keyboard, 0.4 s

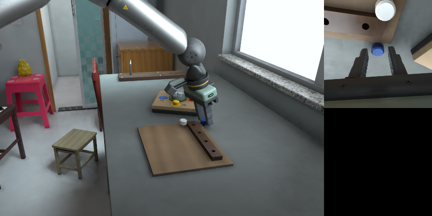R 141 357 757, 27 95 14, -46 0 89, 34. Base. Camera 383, 1 39 92, 100 -1 0

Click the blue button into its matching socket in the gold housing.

> x21
